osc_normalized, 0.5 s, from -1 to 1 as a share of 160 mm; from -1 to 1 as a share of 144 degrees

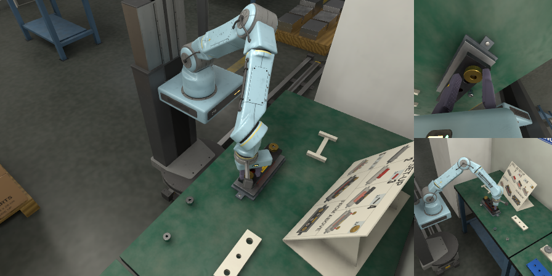R 521 -324 900, -1 1 -100, -64 -77 0, 41. Base. Camera 787 -808 1630, -45 53 -72, 78 63 -2

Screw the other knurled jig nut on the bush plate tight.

[0.038, -0.041, 0.001, 0.002, 0.002, 0.194, -0.14, 0.000, 0.000, 0.000]
